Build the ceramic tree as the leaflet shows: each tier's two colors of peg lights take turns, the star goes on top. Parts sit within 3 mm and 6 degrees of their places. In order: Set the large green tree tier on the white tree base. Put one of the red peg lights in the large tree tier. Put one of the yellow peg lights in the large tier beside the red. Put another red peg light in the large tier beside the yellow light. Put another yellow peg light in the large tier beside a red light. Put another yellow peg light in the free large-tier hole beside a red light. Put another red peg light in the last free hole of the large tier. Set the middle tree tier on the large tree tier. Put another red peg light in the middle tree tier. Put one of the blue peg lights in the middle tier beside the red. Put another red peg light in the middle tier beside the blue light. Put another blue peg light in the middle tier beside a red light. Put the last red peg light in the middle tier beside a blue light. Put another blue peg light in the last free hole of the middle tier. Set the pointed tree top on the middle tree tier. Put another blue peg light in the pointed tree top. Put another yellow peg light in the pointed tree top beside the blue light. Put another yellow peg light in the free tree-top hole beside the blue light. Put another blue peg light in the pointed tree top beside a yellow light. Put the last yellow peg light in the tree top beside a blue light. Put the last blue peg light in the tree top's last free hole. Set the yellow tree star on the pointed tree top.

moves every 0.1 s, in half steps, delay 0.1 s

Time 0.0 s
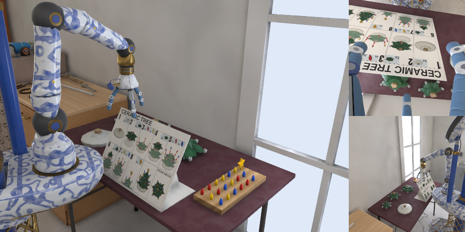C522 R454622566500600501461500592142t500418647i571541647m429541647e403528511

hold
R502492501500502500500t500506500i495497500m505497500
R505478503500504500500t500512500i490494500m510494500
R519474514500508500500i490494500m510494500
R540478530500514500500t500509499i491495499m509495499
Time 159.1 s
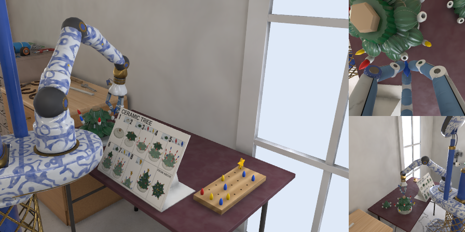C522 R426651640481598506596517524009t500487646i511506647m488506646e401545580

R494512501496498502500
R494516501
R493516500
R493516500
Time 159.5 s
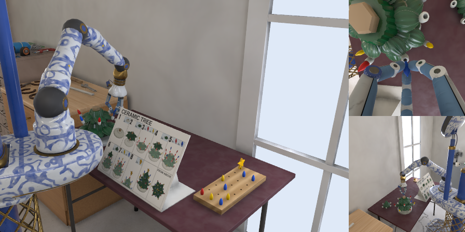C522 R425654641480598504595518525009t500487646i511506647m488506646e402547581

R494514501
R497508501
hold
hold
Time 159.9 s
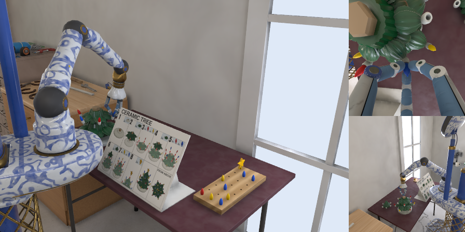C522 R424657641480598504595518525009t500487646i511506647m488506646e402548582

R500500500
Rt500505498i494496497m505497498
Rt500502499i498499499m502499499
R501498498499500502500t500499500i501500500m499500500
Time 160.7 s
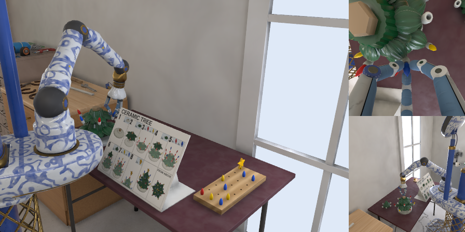C522 R424656641479598504595519525014t500485647i513507647m486507647e402548582

R506488499t500492500i508505500m494504500
R506480499
R508470498i504503500
R513462494
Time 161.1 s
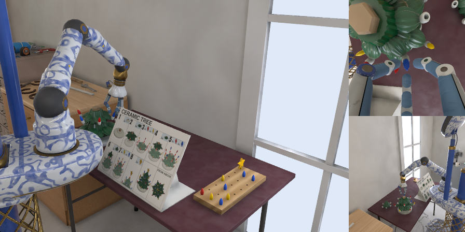C522 R425653640479598504595519525028t500478647i519511647m481511647e402547581

R527468479500502500500
R545480462
R564490448e523484482
R576498437500502500500e531488482
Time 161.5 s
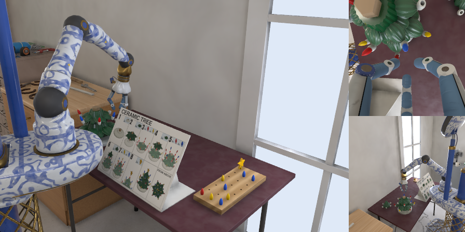C522 R433647635479598504595519524030t500477647i520512647m480511647e404543578

R581504433e538492481
R582506431499502502500e543496485
R581508433499502502500e544500487
R581512433500504500500
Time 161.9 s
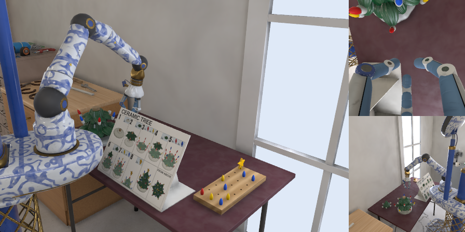C522 R453648618479598505595520522030t500477647i520512647m480511647e415541573

R581514433
R579514432500504500500
R579514432
R579514432498504499500
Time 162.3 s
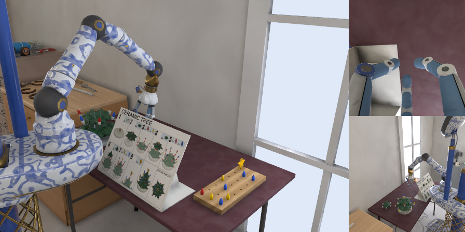C522 R471652604479598506596520520030t500477647i520512647m480511647e426543569

R577514430
R575516429500504500500e547520485
R574516428
R574516428500504500500
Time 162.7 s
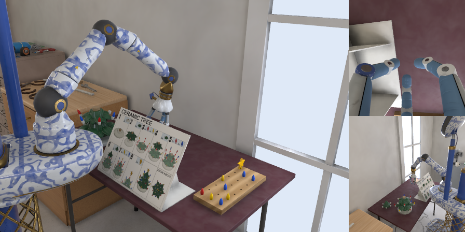C522 R487655588479598506596520517030t500477647i520512647m480511647e437547566

R575516427
R573518426501504498500
R571518425501504498500
R570518423498504499500
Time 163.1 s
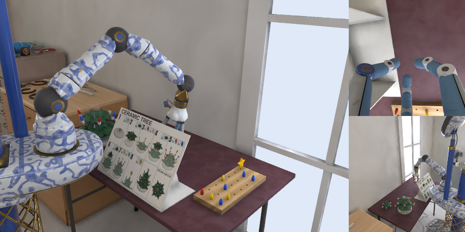C522 R502659574479597507597520515030t500477647i520512647m480511647e447552561

R568520422498504499500e550540470
R566522421500504500500e549544467
R563522419
R561522418501502498500
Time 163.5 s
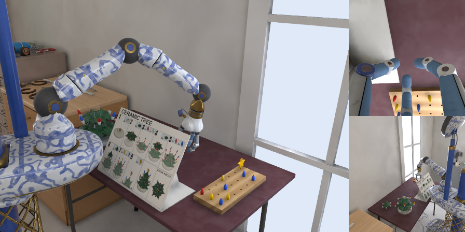C522 R517663557478597507597521512030t500477647i520512647m480511647e458561554

R558522416501504498500
R555524414
R547526411500502500500
R541530410498504499500
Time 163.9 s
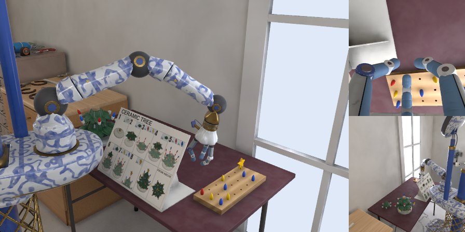C522 R530668539479597508597521510030t500477647i520512647m480511647e469571542

R529534409
R512534413
R493532429501502498500
R479530451
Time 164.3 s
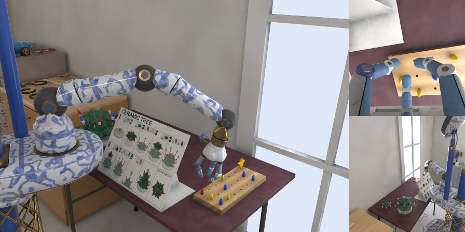C522 R534676518479597508598520508030t500477647i520512647m480511647e475581528

R477522473e501496503
R481514485
R489506495
hold
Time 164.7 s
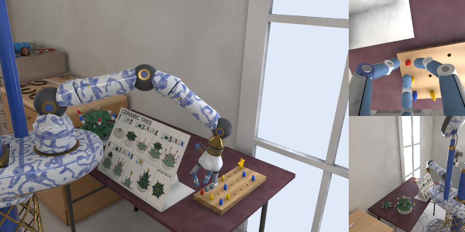C522 R530680514480598509598520508030t500477647i520512647m480511647e475579529

hold
R500500500
R500504500t500503500i497498500m503499500
R500518500t500505500i495497500m505497500
R502534501t500505500i495497500
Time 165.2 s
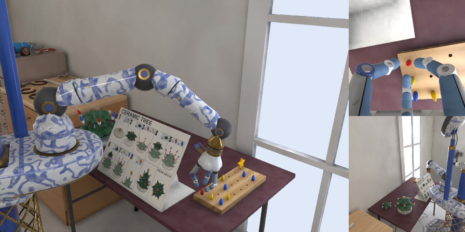C522 R530680514480598508598520508029t500477647i520512647m481511647e475580529

R502534501t500505500i494497500m505497500
R500526500t500505500i494497500m505497500
R500514500t500505500i494497500m505497500
Rt500505500i494496499m505497500
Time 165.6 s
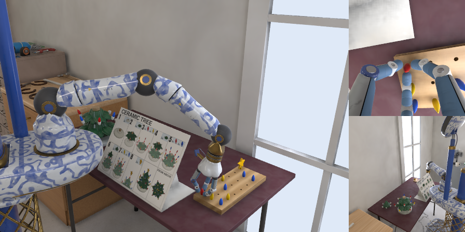C522 R530687514479597508598520508014t500485647i513508647m487507647e476585528

Ri494496499m502499500
Rt500503498i495497497m504498498
Rt500506496i491495494m508496495
Rt500509495i488493492m512494493
